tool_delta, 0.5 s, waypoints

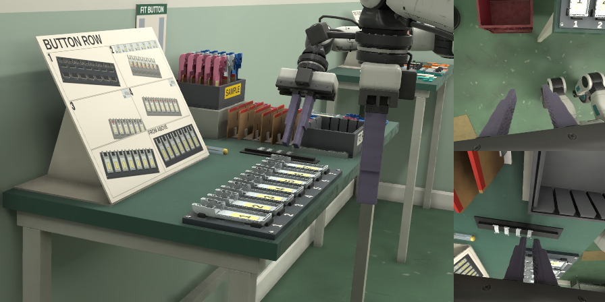R 163 338 1612, -22 82 -53, 92 0 -39, 13. L 201 257 953, 0 100 0, 18 0 98, 51. Base. Camera 379, 1 22 97, 100 -6 0

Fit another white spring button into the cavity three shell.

R505499509 L500500500500500500500 B500500500
